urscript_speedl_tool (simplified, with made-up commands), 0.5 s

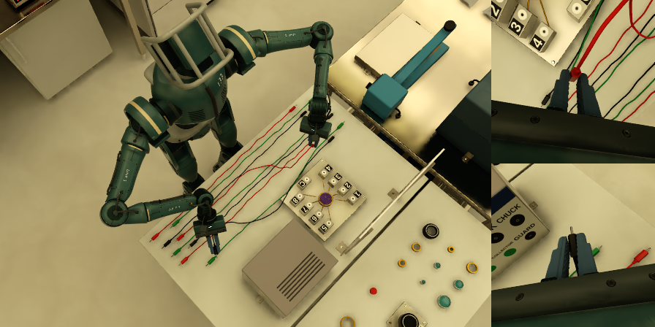R -121 1640 310, 18 67 -72, -97 0 -23, 12. L 257 1625 725, 2 97 -25, -92 12 37, 12. Base. Camera 1783, -1 93 37, 100 1 0

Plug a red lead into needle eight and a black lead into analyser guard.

right: speedl(in_tool([-0.055, -0.123, 0.087, 0.68, 0.00, -0.61]), a=5)
right: rq_move(255)
left: speedl(in_tool([0.234, -0.022, 0.096, -0.02, 0.84, -0.40]), a=5)
left: rq_move(255)
set_base([0.000, 0.000, 0.000])
